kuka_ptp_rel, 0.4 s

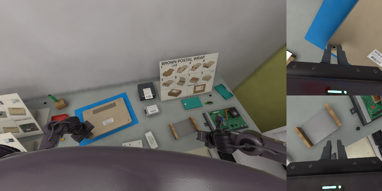R joints 33 83 -88 126 -21 -43 -71, 312 -300 138, 34 -3 -94, -10 -99 0, 14. L joints -26 18 20 98 -64 -63 -70, 272 359 39, 0 1 -100, 87 -50 0, 14. Torso joints 917. Base. Camera 121 6 813, 52 5 -85, 9 -100 0

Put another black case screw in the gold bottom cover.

R: PTP_REL {A1 0.05, A2 0.06, A3 0.05, A4 0.12, A5 -0.16, A6 -0.05, A7 0.12}
L: PTP_REL {A1 1.66, A2 -3.16, A3 5.09, A4 3.17, A5 -11.14, A6 -3.57, A7 5.56}
